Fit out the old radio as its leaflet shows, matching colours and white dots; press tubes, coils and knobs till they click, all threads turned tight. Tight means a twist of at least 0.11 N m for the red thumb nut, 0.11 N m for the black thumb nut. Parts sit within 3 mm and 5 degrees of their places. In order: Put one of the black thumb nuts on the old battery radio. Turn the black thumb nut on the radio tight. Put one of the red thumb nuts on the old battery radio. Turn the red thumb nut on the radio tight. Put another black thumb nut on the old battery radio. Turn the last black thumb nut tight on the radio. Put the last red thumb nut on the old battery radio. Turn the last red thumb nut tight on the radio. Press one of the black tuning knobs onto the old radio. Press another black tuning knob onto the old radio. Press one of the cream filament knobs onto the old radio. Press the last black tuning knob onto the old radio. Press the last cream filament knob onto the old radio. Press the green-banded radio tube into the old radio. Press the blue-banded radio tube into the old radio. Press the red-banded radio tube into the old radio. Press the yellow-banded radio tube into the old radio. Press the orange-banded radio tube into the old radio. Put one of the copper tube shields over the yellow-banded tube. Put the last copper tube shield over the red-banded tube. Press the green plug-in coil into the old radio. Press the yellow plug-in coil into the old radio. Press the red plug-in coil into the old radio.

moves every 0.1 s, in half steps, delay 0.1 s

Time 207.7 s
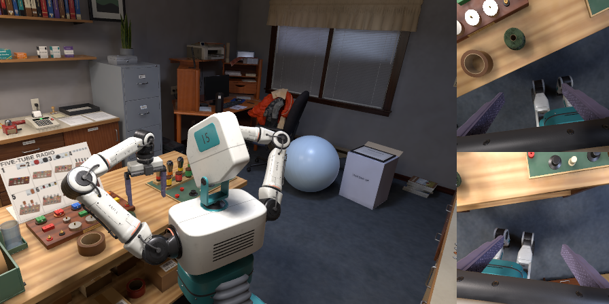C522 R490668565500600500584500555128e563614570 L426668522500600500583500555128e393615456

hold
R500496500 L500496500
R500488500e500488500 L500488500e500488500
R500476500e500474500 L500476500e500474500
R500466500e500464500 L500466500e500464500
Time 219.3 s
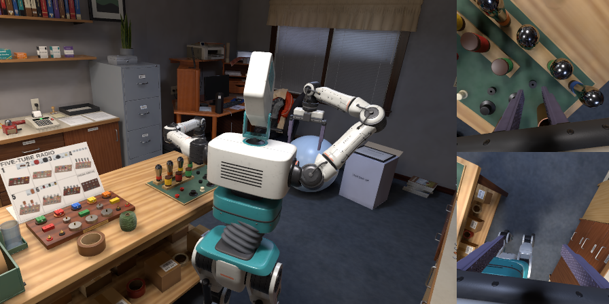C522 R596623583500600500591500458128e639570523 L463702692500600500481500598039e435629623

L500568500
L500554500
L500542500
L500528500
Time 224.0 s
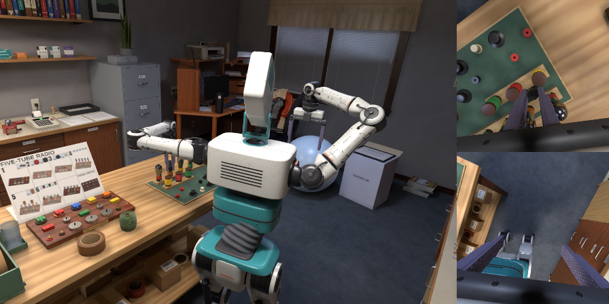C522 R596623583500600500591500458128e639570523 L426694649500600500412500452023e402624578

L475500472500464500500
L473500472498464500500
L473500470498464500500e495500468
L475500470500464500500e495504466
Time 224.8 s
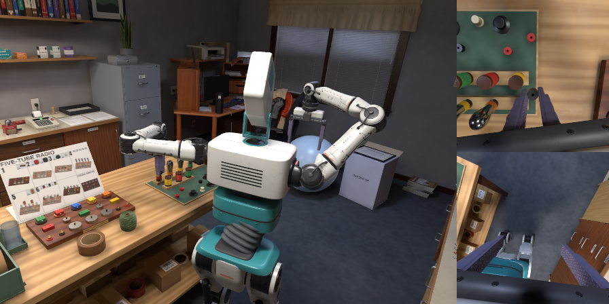C522 R596623583500600500591500458128e639570523 L414694636500600500451500413023e399622562

L475500472500464500500
L475502470498464500500e499504468
L475506470498464500500e501502468
L482520480500474502500e502496476
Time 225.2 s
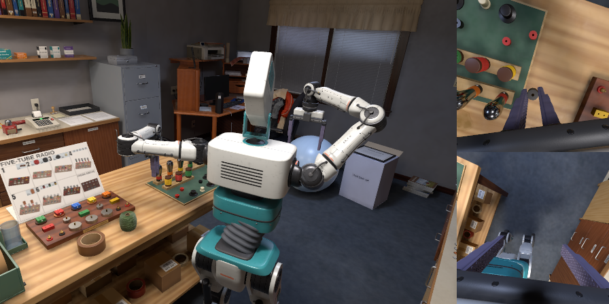C522 R596623583500600500591500458128e639570523 L409694630500600500478500403023e399622555

Re498502500 L491534489500486502500e501502490
L496526496
L498512500
hold
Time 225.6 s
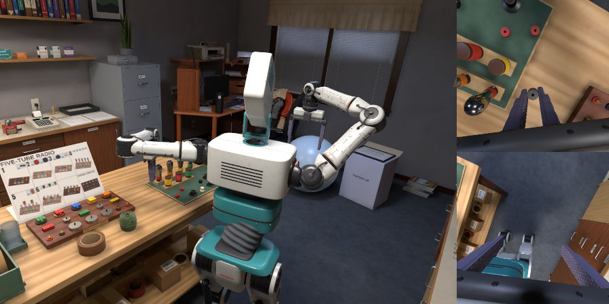C522 R596623583500600500591500458128e639570523 L406699627500600500491500400023e399622552

hold
hold
B499500507
B499500521
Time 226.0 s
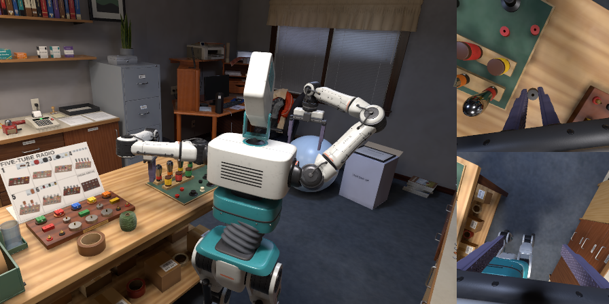C522 R596623583500600500591500458128e639570523 L406700626499600500491500400023e399622552

R498500500 L498500498 B500500537
B501500551
L498500498 B500500561
B500500566
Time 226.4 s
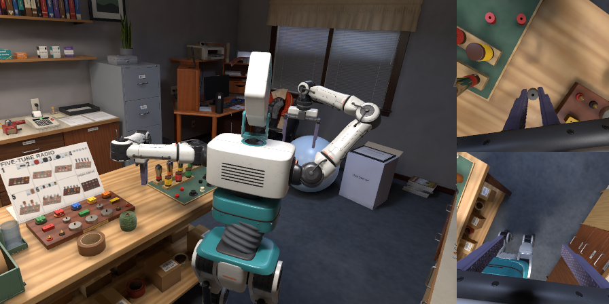C522 R589623590500600500595500468128e638570535 L396700613499600500501500400023e396622539

B500500565
L500500500500498500500 B500500560
R500500502 B500500551
L500500502 B500500537
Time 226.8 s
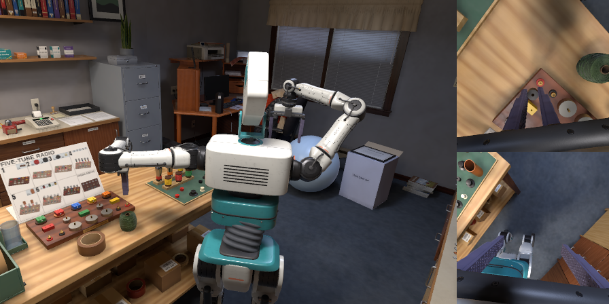C522 R574623601500600500599500487128e633570556 L380700585500600500521500402023e396622512

B500500521
R502500500 L502500502
L502500502500502500500
R502500500
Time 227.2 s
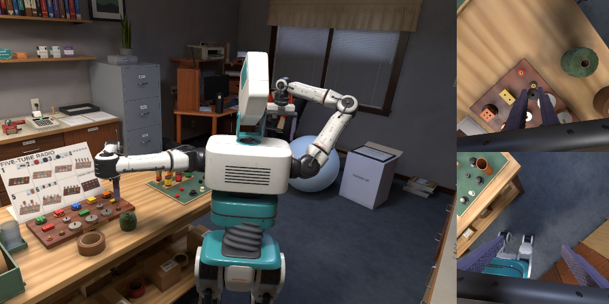C522 R568623604500600500600500495128e630570565 L375700574500600500529500404023e397622503

hold
hold
L500514498
L499526494500498500500
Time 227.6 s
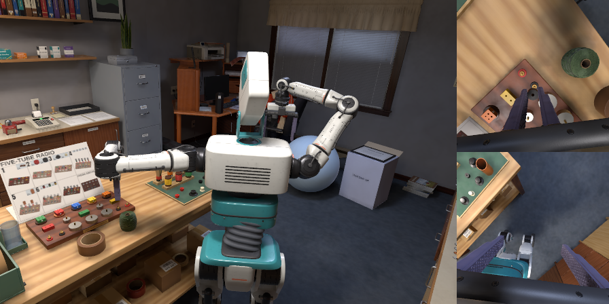C522 R568623604500600500600500494128e630570564 L376700575500600500528500404023e396622503

L497528494
L497524494500498500500
L500514496
hold
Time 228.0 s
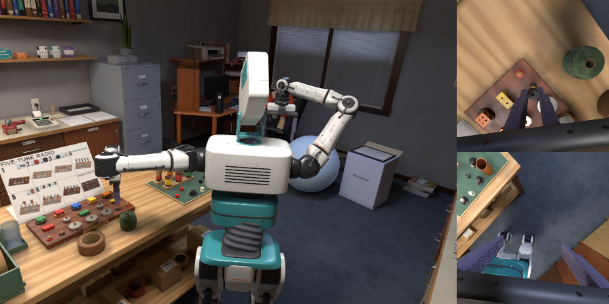C522 R568623604500600500600500494128e630570564 L375705574500600500529500404023e396622503

hold
hold
L500508500
L500516502
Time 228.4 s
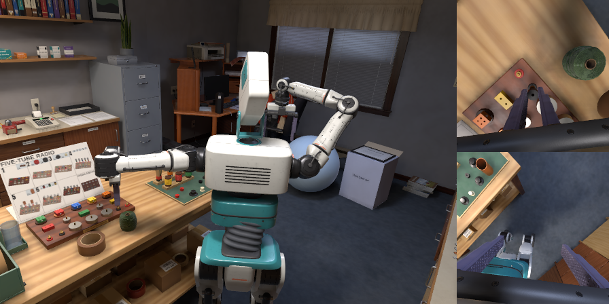C522 R568623604500600500600500494128e630570564 L375706574500600500529500404023e396622503

L500516502
L500512500
L500510500
L500510500
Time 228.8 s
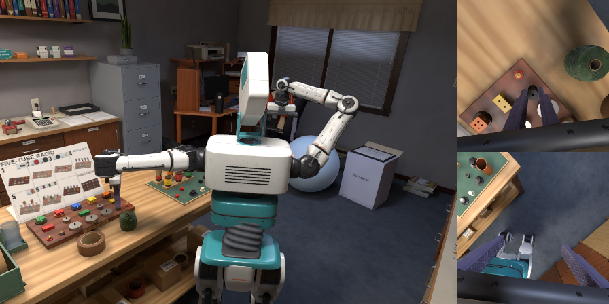C522 R568623604500600500600500494128e630570564 L375709574500600500529500404023e396622504

hold
hold
L500502500500546500500e500504500
L500502500500592500500
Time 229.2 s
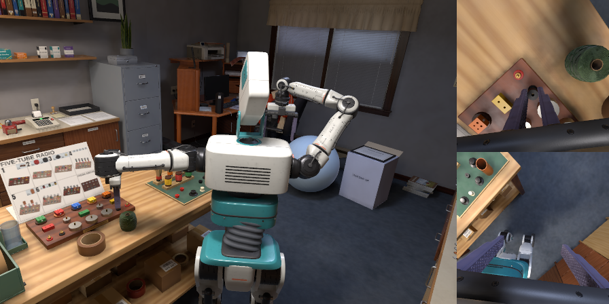C522 R568623604500600500600500494128e630570564 L375710574500600500525500403023e396622505

L500502500500606500500e500502500
L500502500500608500500
L500502500500608500500e500502500
L500502500500608500500
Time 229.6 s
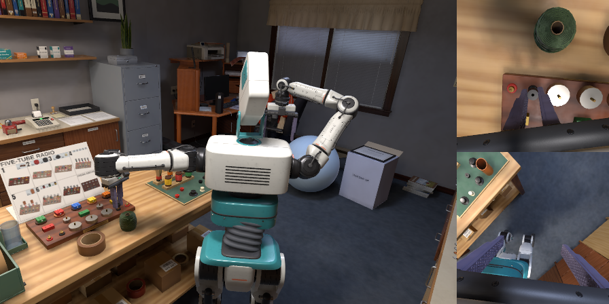C522 R568623604500600500600500494128e630571564 L375710574500600500447500415023e396622504

L500502500500608500500e500500500
L500502498500608500500
L500502498500608500500e500504500
L500502498500608500500
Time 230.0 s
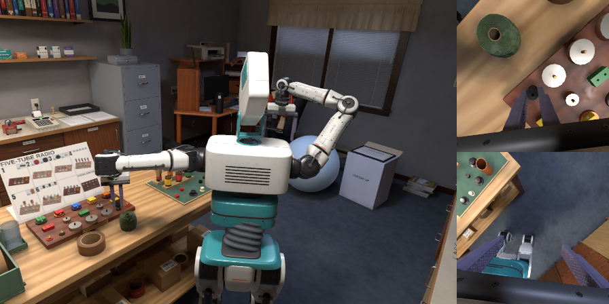C522 R568623604500600500600500494128e630571564 L375710574500600500402500481023e396622504

L500502498500608500500e500502500
L500502498500608500500
L500502498500606500500e500502500
L500502498500606500500
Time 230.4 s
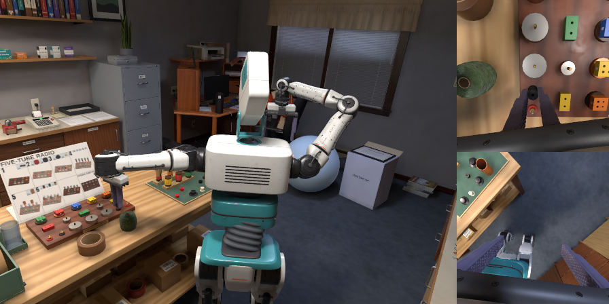C522 R568623604500600500600500494128e630570564 L375710574500600500420500560023e396622504

L500502500500608500500e500498500
L500502500500608500500
L498500500500608500500e500500500
L498500500500608500500
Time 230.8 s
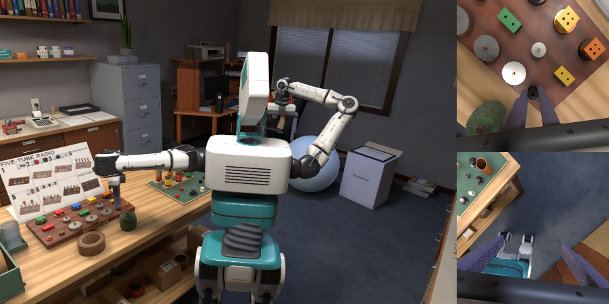C522 R568623604500600500600500494128e630571564 L375710574500600500489500599023e396621505

L498500500500608500500e500506498
L498500500500608502500
L500500500500608500500
L500500500500600500500e500500500
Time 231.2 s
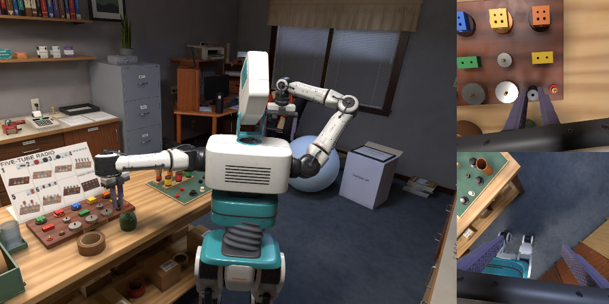C522 R568623604500600500600500494128e630570564 L375710574500600500565500576023e396622505

L500500500500562500500
hold
hold
L500500500500500500500
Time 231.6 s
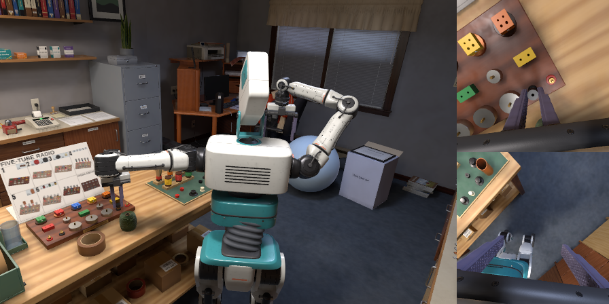C522 R568623604500600500600500494128e630570564 L375710574500600500589500546023e396622505

L500500500500500500510
hold
hold
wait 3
L500500500500492500500
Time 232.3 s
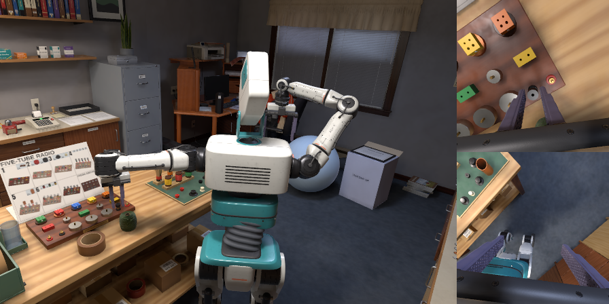C522 R568623604500600500600500494128e630570564 L375710574500600500589500546033e396622505

L500500500500454500500
L500500500500414500500e500502500
L500500500500396500500
L500500500500394500500e500502500
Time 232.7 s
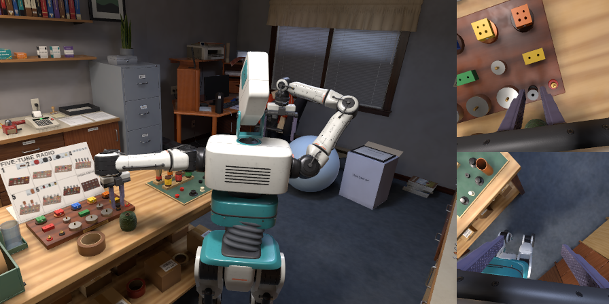C522 R568623604500600500600500494128e630570564 L375710574500600500568500573033e396622505

L500500500500394500500
L500500500500392500500e500500500
L500500500500392500500e500502500
L500502500500392500500
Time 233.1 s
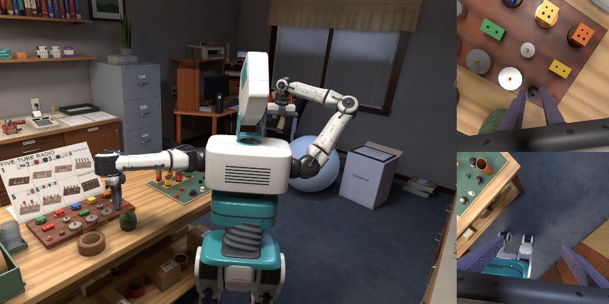C522 R568623604500600500600500494128e630570564 L375710574500600500493500600033e396621505

L500500500500392500500e500502500
L500500500500392500500
L500500500500392500500e500504500
L500500500500394500500
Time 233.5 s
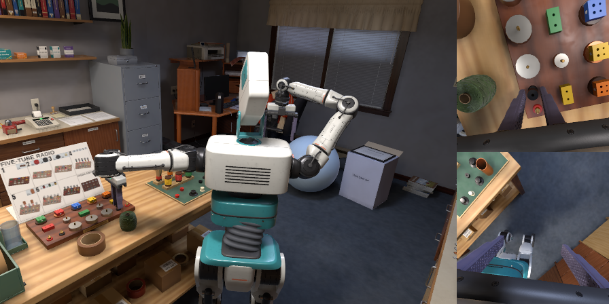C522 R568623604500600500600500494128e630571564 L375710574500600500422500562033e396621505

L500500500500394500500e500504500
L500500500500392500500
L500500500500392500500e500500500
L500500500500392500500e500502500
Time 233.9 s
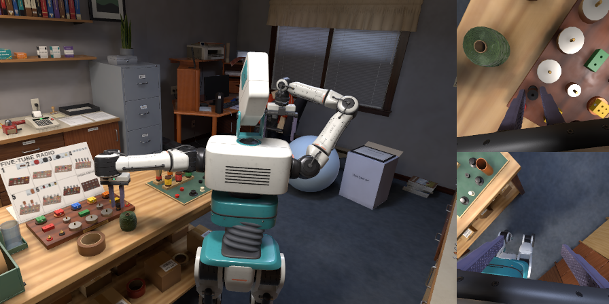C522 R568623604500600500600500494128e630571564 L375710574501600500401501485033e396622505

L500500500500392502500
L500500500500394502500e500504500
L500500500500394500500
L500500500500392500500e500500500
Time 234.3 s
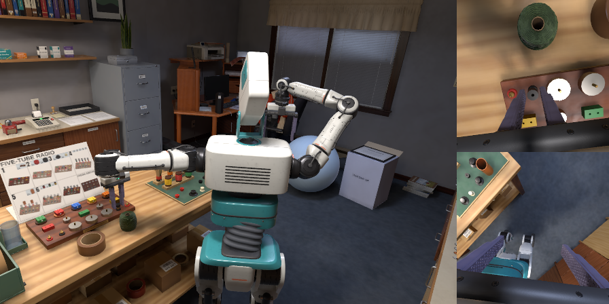C522 R568623604500600500600500494128e630570564 L375710574500600500443500418033e396622504

L500500500500392500500
L500500500500392500500e500502500
L500500500500392500500
L500500500500392500500e500504500
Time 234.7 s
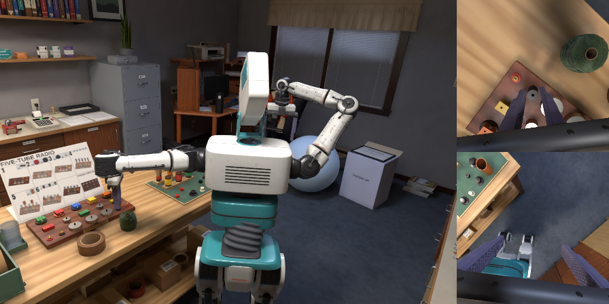C522 R568623604500600500600500494128e630571564 L375710574500600500522500402033e396622504

L500500500500394500500
L500500498500394500500e500502500
L500500500500392500500
L500500500500400498500e500506498
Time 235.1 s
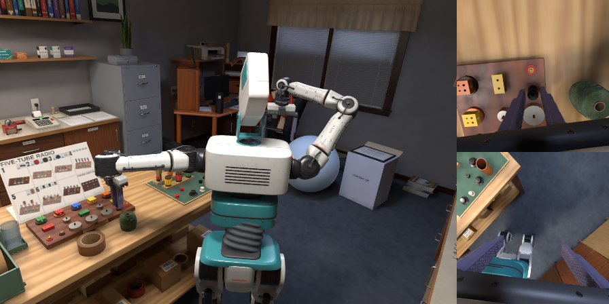C522 R568623604500600500600500494128e630571564 L375710574500600500586500449033e396622504

L500500500500438498500
L500500500500478500500
hold
hold
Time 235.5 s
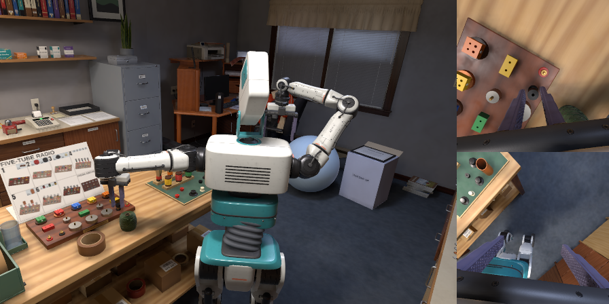C522 R568623604500600500600500494128e630570564 L375710574500600500600500496033e396623504

hold
L500500500500500500487
hold
hold
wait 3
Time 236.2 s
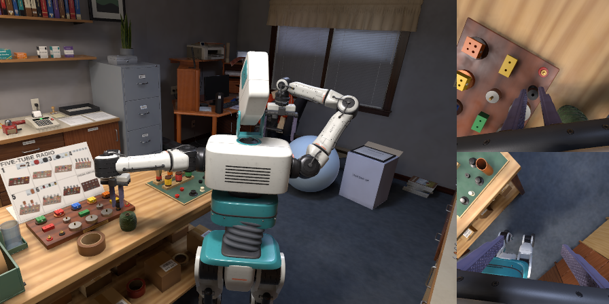C522 R568623604500600500600500494128e630570564 L375710574500600500600500496022e396623504

L500500500500526500500
L500500500500568500497
L500500500500598500500e500500500
L500500500500606500500
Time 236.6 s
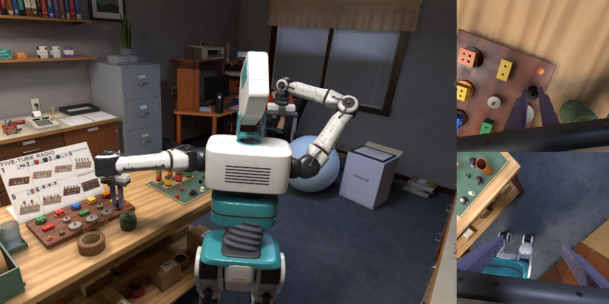C522 R568623604500600500600500494128e630570564 L375710574500600500596500472022e396622504

L500500500500608500500e500500500
L500500500500608500500
L500500500500608500500e500500500
L502500500500608500500
